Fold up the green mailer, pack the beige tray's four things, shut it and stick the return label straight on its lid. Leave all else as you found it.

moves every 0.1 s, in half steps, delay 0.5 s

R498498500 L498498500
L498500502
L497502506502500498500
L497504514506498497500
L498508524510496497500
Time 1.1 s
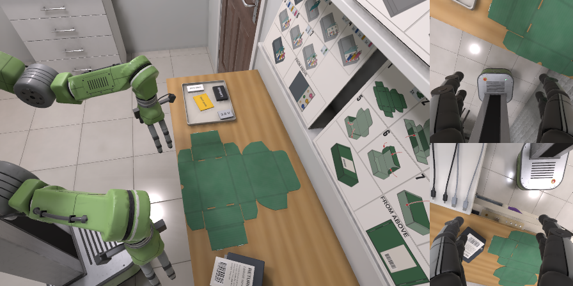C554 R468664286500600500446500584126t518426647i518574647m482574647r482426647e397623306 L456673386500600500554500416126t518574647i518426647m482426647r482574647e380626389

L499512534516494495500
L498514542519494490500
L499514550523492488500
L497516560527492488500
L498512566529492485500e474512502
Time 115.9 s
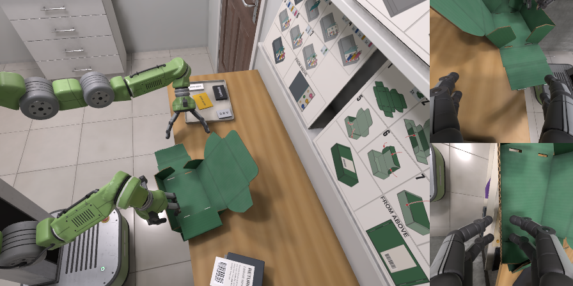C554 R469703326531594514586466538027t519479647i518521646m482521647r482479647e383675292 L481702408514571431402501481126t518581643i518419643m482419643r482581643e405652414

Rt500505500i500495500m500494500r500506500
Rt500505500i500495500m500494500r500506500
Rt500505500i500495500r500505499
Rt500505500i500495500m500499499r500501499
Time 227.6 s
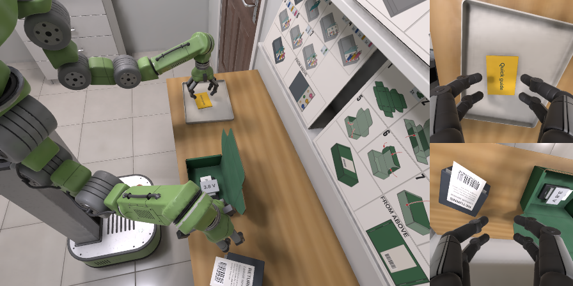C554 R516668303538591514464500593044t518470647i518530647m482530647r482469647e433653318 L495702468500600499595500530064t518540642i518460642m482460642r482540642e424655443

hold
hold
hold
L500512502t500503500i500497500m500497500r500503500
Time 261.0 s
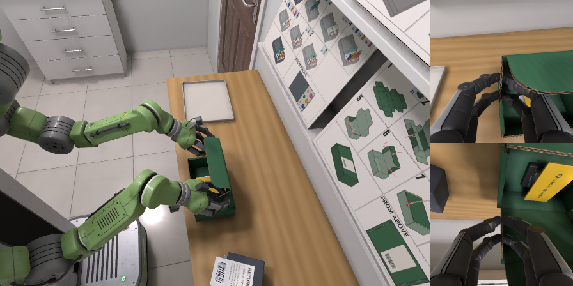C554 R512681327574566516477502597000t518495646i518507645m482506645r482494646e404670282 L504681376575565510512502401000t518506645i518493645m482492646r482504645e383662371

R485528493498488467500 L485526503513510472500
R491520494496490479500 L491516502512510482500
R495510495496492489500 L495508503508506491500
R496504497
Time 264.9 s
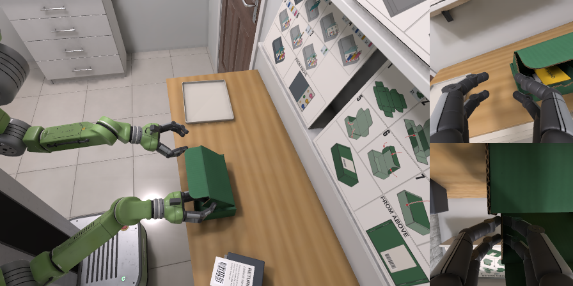C554 R505690327596521517483501599000t518495646i518507645m482506645r482494646e384679268 L479680383589543515499535406044t518530647i518470647m482470647r482530646e346664370

L528480440533542539500
L528488438529544538500
L526492436527546538500
L529496430522542533500
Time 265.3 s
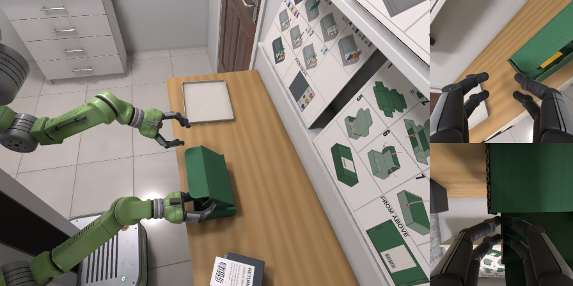C554 R505690327596521517483501599000t518495646i518507645m482506645r482494646e384679268 L479668381577563513465558426044t518530647i518470647m482470647r482530646e360658371

L533500423516534525500
L536504417509520516500
L537506413
L531508422
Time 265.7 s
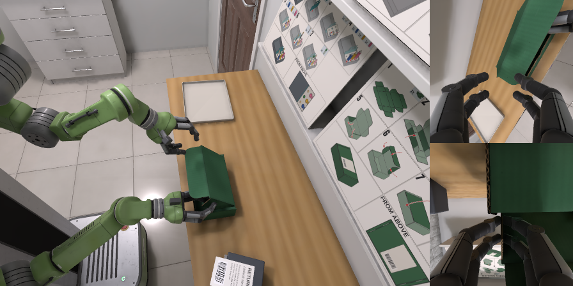C554 R505690327596521517483501599000t518495646i518507645m482506645r482494646e384679268 L485664368559580510430558458044t518530647i518470647m482470647r482530646e381651370

L522508439
L511520465498500502500
L502534488497500506500
L498532500497500506500
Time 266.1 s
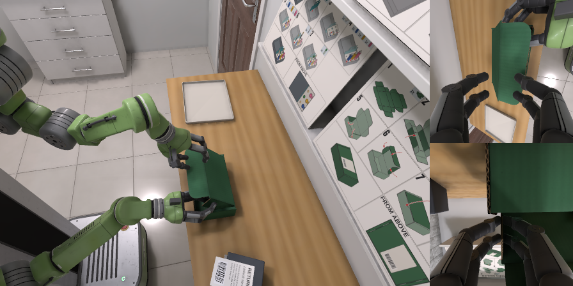C554 R505690327596521517483501599000t518495646i518507645m482506645r482494646e384679268 L492664351545589508412546485044t518530647i518470647m482470647r482530646e399645364

L496522501497500504500
L496512499
Rm500466476 L496504499500500502500
Lt500502500
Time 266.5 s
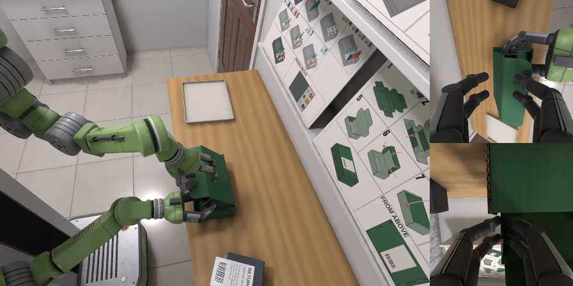C554 R505690327596521517483501599000t518495646i518507645m482506645r482494646e384679268 L498667338543590508412544485044t518530647i518470647m482470647r482530646e405643359

Lt500503500
Rt500525485i500467478m500469479r500529482 Lr500501501
Rt500512494i500484492m500484492r500514493
Rt500499500i500499500m500500501r500500501 Lt500503501
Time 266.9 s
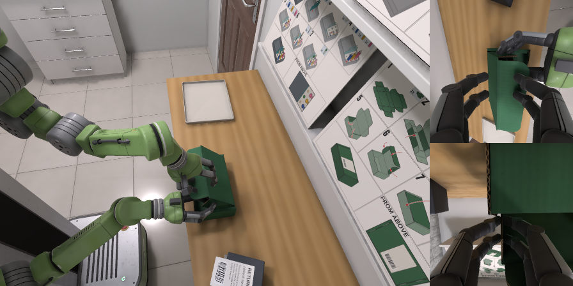C554 R505690327596521517483501598000t518495646i518507645m482506645r482494646e384679268 L497672338541591507410541485042t518528646i518470647m482470647r482530646e405644359

Rt500499500i500501500m500501500r500499500
Rt500499500i500501500m500501500r500499500 Lt501502501
Rt500499499i500502499m500501499r500498499
Rt500497499i500504499m500503499r500497499 Lr500502500
Rt500490499i500510500m500511499r500490499
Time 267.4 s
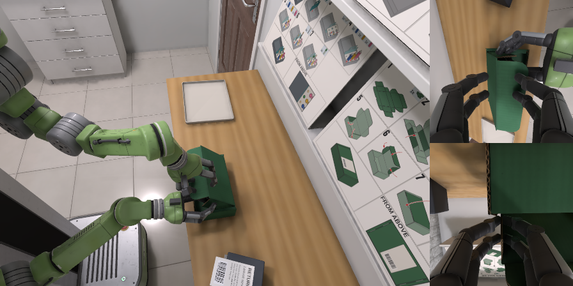C554 R505690327596521517483501598000t518494646i518507646m482507646r482493646e384679268 L497672338540592507410540485044t518530646i518470647m482470647r482529646e406643359

Rt500486499i500511501m500515500r500489500 Lt500501500r500502500
Rt500490501m500516501
Rt500496501m500512501r500495501
Rm500508501 Lr500502501
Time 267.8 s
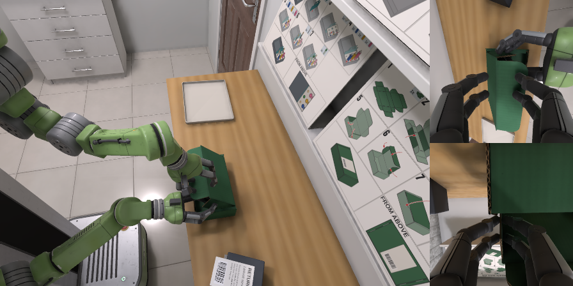C554 R505690326596520517483500599003t518491647i518509646m482509646r482491646e384679268 L497672338540592507410540485045t519530647i518470647m482470647r482529647e406643359

Rt500501500m500504500
R484496499m500501500
R464492495m500499500
R450490493500502498500m500497500 Lt499500500
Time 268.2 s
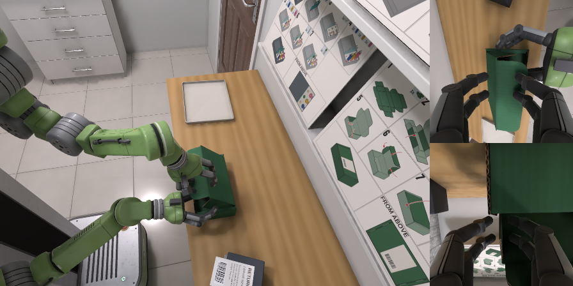C554 R505690327596520517483500598026t518478646i518519646m482523646r482481646e384679268 L497672338540592507410540485044t519530647i518470647m482470647r482530646e406643359

R449492492m500496500
R468496474503500507500i500501500m500496500
R497500449505500519500m500496500 Lt500499500
R525502444505500527500m500497500
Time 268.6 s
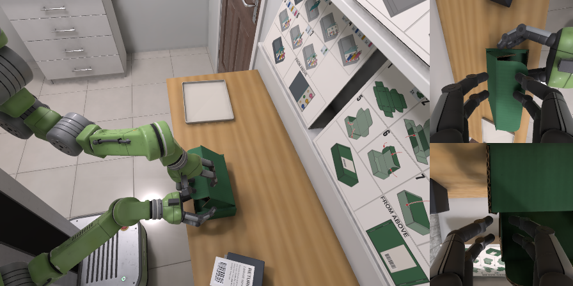C554 R503690326596520517483500598026t518479647i518520646m482528646r482479647e383679268 L497672338540592507410540485045t519531647i518470647m482470647r482530647e406643359

R545502454505500529500m500497500 Lr500502500
R561502467504500531500
R574500477506500534500
R584500487505502536500 Lr500502500
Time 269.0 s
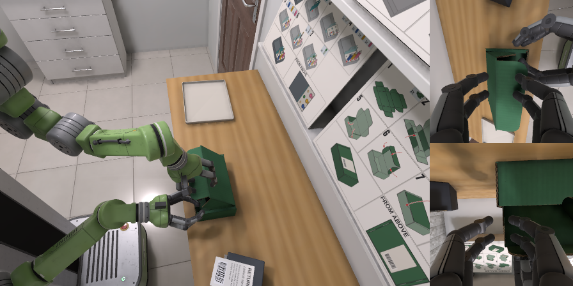C554 R495689322596523517483498599026t518479647i518521646m482524646r482479647e377677261 L497672338540592507410540485045t518531647i518470647m482470647r482530647e406643359

R591502493505502538500
R587508502515500539500
R573514514527496538500
R559518521536496537500
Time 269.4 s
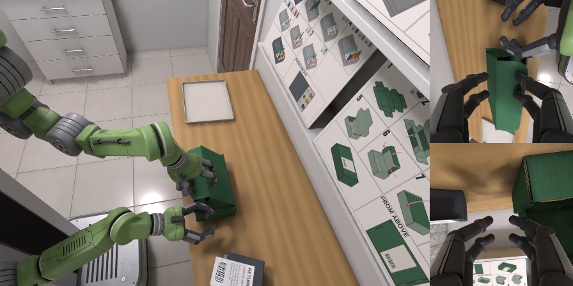C554 R506690312588543518485491598027t518479647i518521646m482521646r482479647e379674268 L497672338540591507410540485044t518530647i518470647m482470647r482530647e406644359

R553520522537496540500
R546520525535496541500
R541520530535496541500 Lr500501500
R532522537533498543500
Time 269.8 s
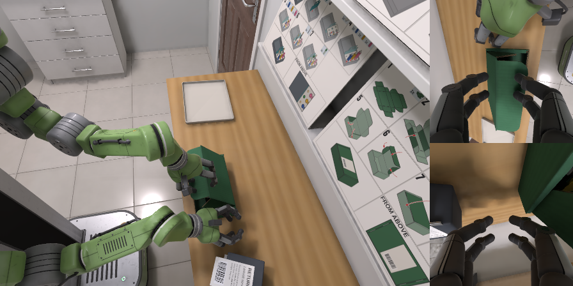C554 R523692311576562521488481598027t518479647i518521646m482521646r482479647e403671278 L497672338540591507410540485044t518530647i518470647m482470647r482531647e406644359

R521526541530498546500
R508526546528498546500 Lr500500501
R497524548524500543500
R482520539514500531500 L496516499500500502500
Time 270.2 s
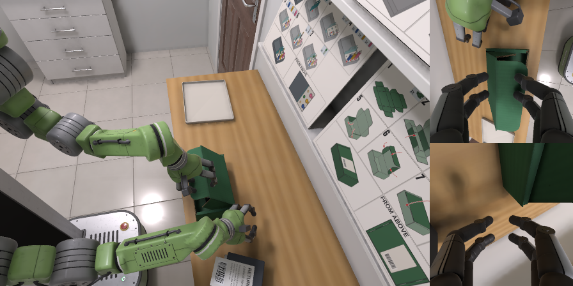C554 R536697317552574543496451587027t518479647i518521646m482521646r482479647e425664280 L497672338540591507410540485044t518530647i518470647m482470647r482531646e405644359

R469514527506500513500 L494540497499500506500r500499500
R471508515 L500548498
L508538501498500498500
L515530505499500494500
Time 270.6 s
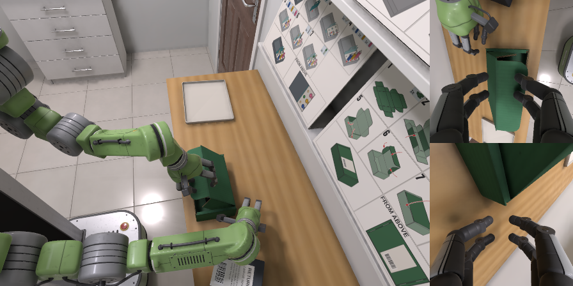C554 R540702326529575559512436576027t518479647i518521646m482521646r482479647e444654280 L497672338540591507410540485044t518530647i518470647m482470647r482531646e405644359

L519528506501500492500r500501500
R498500502 L519522506501500492500
L517518505501500492500
L509520504501500496500
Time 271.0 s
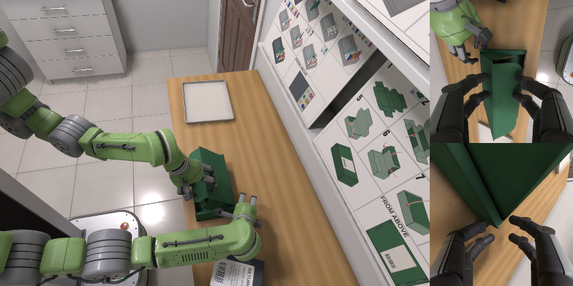C554 R535705332519574564521433571027t518479647i518521646m482521646r482479647e446652282 L497679337537593507409538485044t518530647i518470647m482470647r482529647e405645359

L502526502500500500500
Rt500501500 L498530502499500504500m500501500
L494530501499500508500t501499500
L492524500499500508500t501500500m500501500
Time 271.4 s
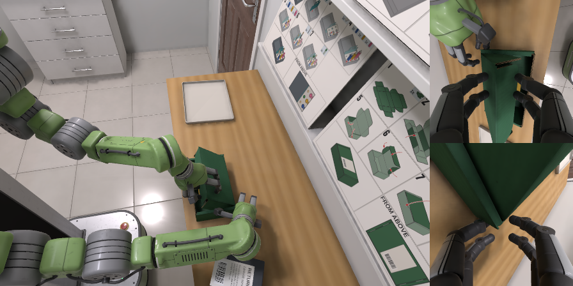C554 R535706332519574564521433571027t518479647i518521646m482521646r482479647e446653282 L501684338541591507411542485044t518530647i518470647m482470647r482531647e406649359

L489518502499500506500t500495499i500506499m500506499r500494499
Rt501500500 Lt500492498i500510498m500510498r500490498
L496508501
hold
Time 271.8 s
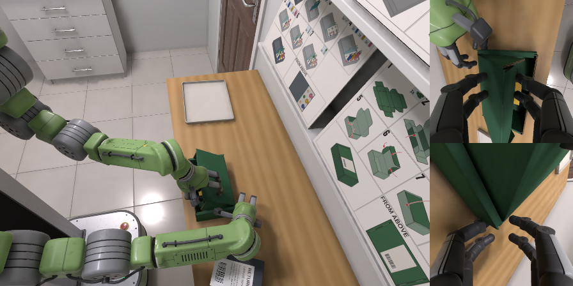C554 R535706332519574564521433571026t518479647i518521646m482521646r482479647e446653282 L502689338540591507410541485047t518531647i518468647m482468647r482532647e406650359

Lt500496499
Le511514498
Lr500495499e511514498
Lt500498500i500506500m500506500r500497500
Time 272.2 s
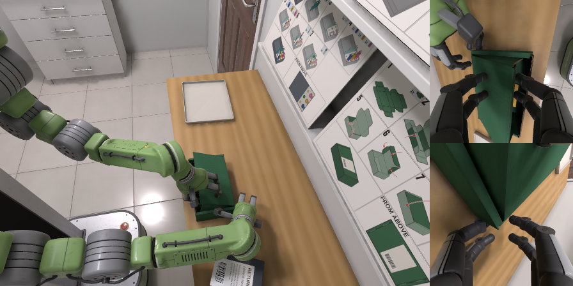C554 R535706332519574564521433571026t518479647i518521646m482521646r482479647e446653282 L501691338538592506409539485046t519530647i518468646m482468646r482531647e406650360

Rt499500500 Lt500499500i500504500m500505500r500498500
Lt499500500i500503500m500503500r500499500
Li500502500m500502500r500500499
R500498502 Lt499500500
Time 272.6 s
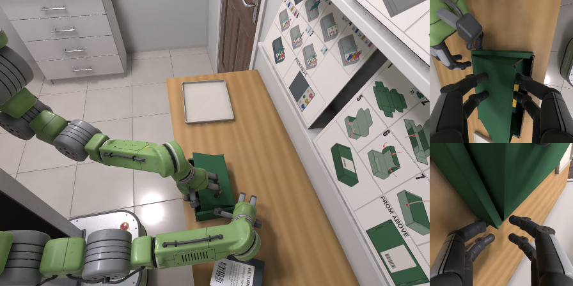C554 R535706332519574564521433571026t519479647i518521646m482521646r482479647e446653282 L501692338538592507409539485042t519528646i518469646m482470646r482528646e406651359

Lt500499500
R500500502 Lt500497499i500507499m500507499r500495499
R500500502 Lt501494499i500509499m500510499r500492499
hold
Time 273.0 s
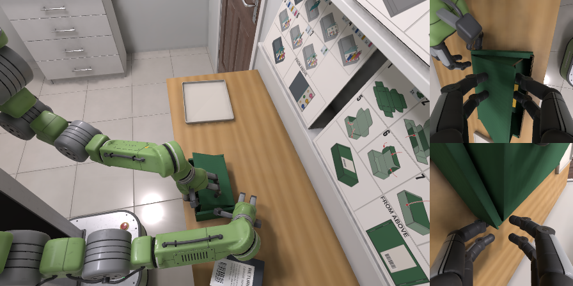C554 R534706332519574564521433571026t518479647i518521646m482521646r482479647e446653282 L501692338538592507409539485044t518529646i518469646m482469646r482529647e406652359

Lt500495499m500509499
hold
hold
L490504500t500499499i500505499m500506499r500497499
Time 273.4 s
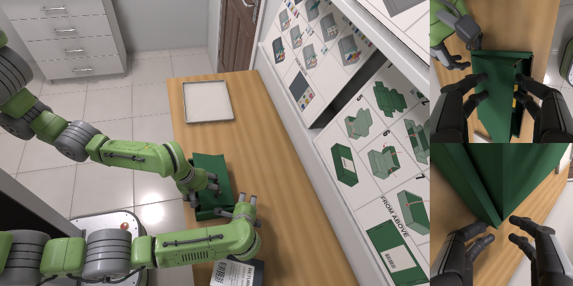C554 R535706332519574564521433571026t518479647i518521646m482521646r482479647e446652282 L501692338538592506409538484045t518530646i518469646m482469646r482530646e406652359

L482504497499498504500i500504500m500504500r500499500
L478504496t500501500i500503500m500503500r501500500
L480504498i500502500m500502500r500501500
L486504499i500502499
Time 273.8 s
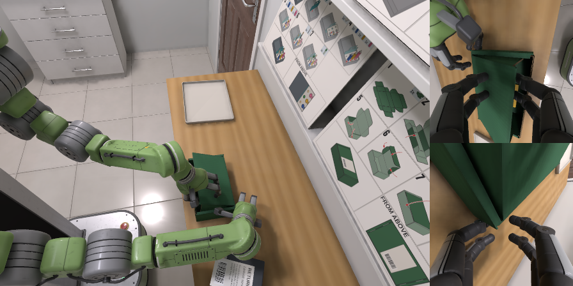C554 R535706332519574564521433571026t518479647i518521646m482521646r482479647e446652282 L501692338538592507409539485042t518528646i518470646m482470646r482528646e406652359

L492502500t500497499i500507498m500508498r500496499
Lt500494499i500512497m500512497r500492498
hold
Li500510499
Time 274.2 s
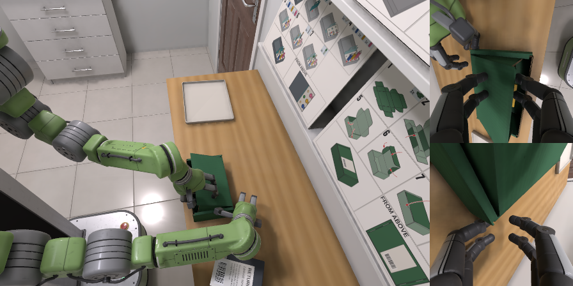C554 R535706332519574564521433571026t518479647i518521646m482521646r482479647e446652282 L499692337538592507409538484044t518529646i518469647m482469647r482529646e405652360

Lm500509498
Lm500508499
L496504499499502504500i500507499r500496499
L494506499497502514500t500498500i500505500m500505500r500498500
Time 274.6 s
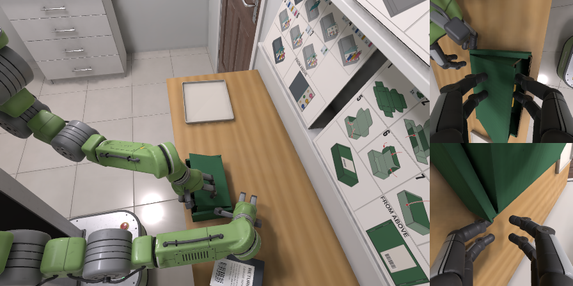C554 R535706332519574564521433571026t518479647i518521646m482521646r482479647e446652282 L497692337537593507409538484044t518529646i518469646m482468646r482529646e404652360

L492508499496502522500t500499500i500503500m500504500r501500500
L494506501497500526500t501500500i500502500m500503500
L496506501498500522500m500502500r500499500
L496506501497500514500t500499500i500502500r500499500
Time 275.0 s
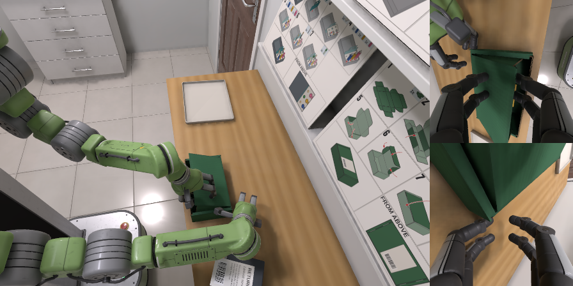C554 R535706332519574564521433571026t518479647i518521646m482521646r482479647e446652282 L497692337537592507409538484042t518528646i518470646m482470646r482527646e404652360

Lt500496499i500506499m500506499r500495499
Lt499493498i500510498m500510498r500491498
hold
Lt500494498i500509498m500509498r500492498
